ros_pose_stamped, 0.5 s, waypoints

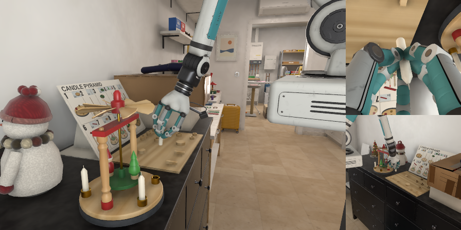R 504 63 1073, 35 28 -90, 46 78 42, 9, tips 0 -12 146, 12 -4 146, 8 11 146, -8 10 147, -11 -4 146. Base. Camera 113 638 1291, 50 -84 -22, -86 -52 0
pose: {position: {x: 0.5035, y: 0.0626, z: 1.0731}, orientation: {x: 0.272, y: 0.935, z: 0.187, w: 0.132}}
gripper: {position: 0.0094}
thumb: {thumb_x: 0.0000, thumb_y: -0.0122, thumb_z: 0.1456}
index: {index_x: 0.0124, index_y: -0.0038, index_z: 0.1465}
middle: {middle_x: 0.0081, middle_y: 0.0107, middle_z: 0.1461}
ring: {ring_x: -0.0076, ring_y: 0.0098, ring_z: 0.1466}
little: {little_x: -0.0106, little_y: -0.0036, little_z: 0.1460}
base: {forward: 0.0000, left: 0.0000, turn_left: 0.000}

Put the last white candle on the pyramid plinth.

pose: {position: {x: 0.4447, y: 0.1688, z: 1.0620}, orientation: {x: 0.140, y: 0.971, z: 0.172, w: 0.088}}
gripper: {position: 0.0000}
thumb: {thumb_x: 0.0000, thumb_y: 0.0009, thumb_z: 0.1373}
index: {index_x: -0.0064, index_y: 0.0022, index_z: 0.1346}
middle: {middle_x: -0.0030, middle_y: -0.0039, middle_z: 0.1351}
ring: {ring_x: 0.0052, ring_y: -0.0061, ring_z: 0.1345}
little: {little_x: 0.0054, little_y: 0.0015, little_z: 0.1352}
base: {forward: 0.0001, left: 0.0000, turn_left: 0.000}
